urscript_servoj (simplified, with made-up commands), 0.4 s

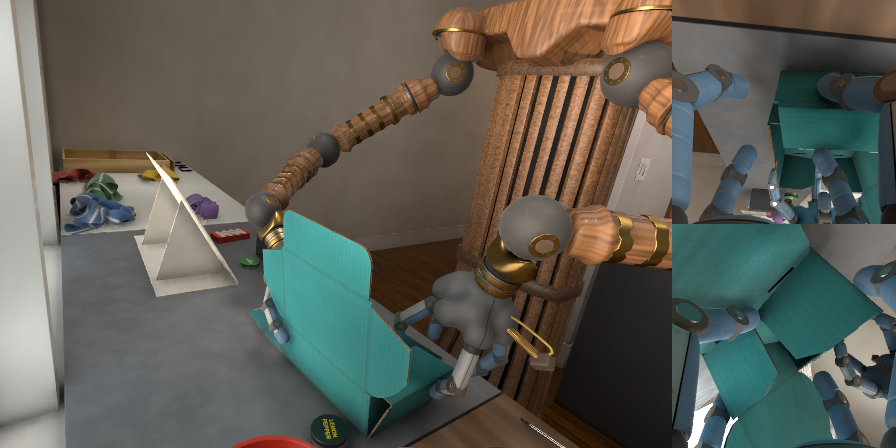R joints 39 54 -95 78 110 -54 -78, 667 51 917, -12 81 -58, -9 57 82, 85, tips 0 -45 180, 92 0 179, 0 60 179, -93 0 179. L joints 72 62 -101 108 77 -77 -93, 578 266 943, -3 -36 -93, 64 71 -29, 92, tips 0 56 179, 55 0 179, 0 -55 179, -61 -1 180. Torso joints 477. Base. Camera 1061 598 1323, -57 -77 -29, -82 56 11
right: servoj([0.6737, 0.9397, -1.6597, 1.3542, 1.9146, -0.9463, -1.3674])
right: rq_move(144)
right: set_thumb([0.000, -0.045, 0.180])
right: set_index([0.092, 0.000, 0.179])
right: set_middle([0.000, 0.060, 0.179])
right: set_ring([-0.093, 0.000, 0.179])
left: servoj([1.2575, 1.0749, -1.7624, 1.8923, 1.3449, -1.3515, -1.6203])
left: rq_move(135)
left: set_thumb([0.000, 0.056, 0.179])
left: set_index([0.055, 0.000, 0.179])
left: set_middle([0.000, -0.055, 0.179])
left: set_ring([-0.061, -0.001, 0.180])
set_torso([0.477])
set_base([0.000, 0.000, 0.0000])

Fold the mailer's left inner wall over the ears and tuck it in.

right: servoj([0.6754, 0.9402, -1.6608, 1.3581, 1.9143, -0.9458, -1.3656])
right: rq_move(149)
right: set_thumb([0.000, -0.040, 0.178])
right: set_index([0.091, -0.001, 0.180])
right: set_ring([-0.088, 0.002, 0.180])
left: servoj([1.1898, 1.0757, -1.7104, 1.7989, 1.3507, -1.3359, -1.6345])
left: rq_move(151)
left: set_thumb([0.000, 0.054, 0.178])
left: set_ring([-0.054, 0.000, 0.179])
set_base([0.000, 0.000, -0.0001])
